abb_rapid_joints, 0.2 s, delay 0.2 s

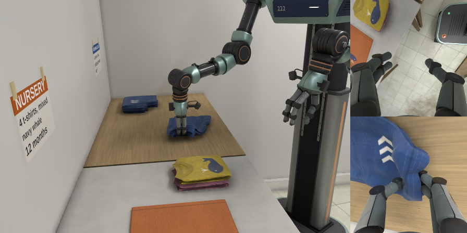R joints 21 -3 62 -12 -89 -58, 507 -248 38, -9 -15 -98, 49 85 -18, 0, tips 0 -8 143, 12 9 145, -12 9 145. L joints -11 6 128 13 -101 5, 397 220 194, 26 -14 -96, -97 1 -26, 71, tips 0 45 146, 12 -43 146, -12 -44 147. Torso joints 871. Base. Camera 1173 712 518, -52 -78 -33, -82 57 -4
T_ROB_R: MoveAbsJ [21.5,-2.9,62.2,-11.5,-88.9,-58.2], vmax, fine, tool0;
T_ROB_R: g_MoveTo 0.3;
T_ROB_R: Set_thumb [0.0,-8.4,142.5];
T_ROB_R: Set_index [11.5,8.7,145.0];
T_ROB_R: Set_middle [-11.5,9.4,144.9];
T_ROB_L: MoveAbsJ [-10.6,5.6,127.9,13.3,-101.4,4.7], vmax, fine, tool0;
T_ROB_L: g_MoveTo 71.0;
T_ROB_L: Set_thumb [0.0,44.7,145.7];
T_ROB_L: Set_index [11.5,-43.2,146.4];
T_ROB_L: Set_middle [-11.5,-43.6,146.6];
Set_torso [871.2];
Set_base [0.0,0.0,0.0];

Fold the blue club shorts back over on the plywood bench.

T_ROB_R: MoveAbsJ [18.2,-0.7,72.2,-6.9,-93.9,-60.2], vmax, fine, tool0;
T_ROB_R: g_MoveTo 0.0;
T_ROB_R: Set_thumb [0.0,12.5,130.5];
T_ROB_R: Set_index [11.5,-9.3,136.0];
T_ROB_R: Set_middle [-11.5,-8.2,136.6];
T_ROB_L: g_MoveTo 71.5;
T_ROB_L: Set_thumb [0.0,45.2,145.7];
T_ROB_L: Set_index [11.5,-43.6,146.4];
Set_base [0.0,-0.2,0.0];
